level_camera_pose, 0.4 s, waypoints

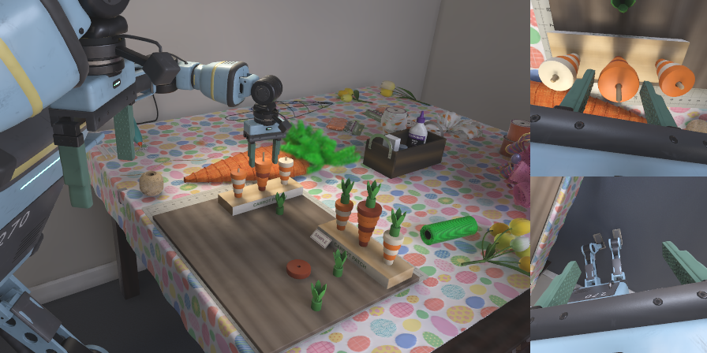R -174 249 479, 0 100 0, -12 0 -99, 110. L 23 564 1190, 0 100 -1, -91 0 -41, 61. Base. Camera 704, 2 46 89, 100 -5 0
R456562370500600500488500401110 L506641548500600499409500459061 B500500500

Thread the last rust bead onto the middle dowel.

L507640544500600499409500459061
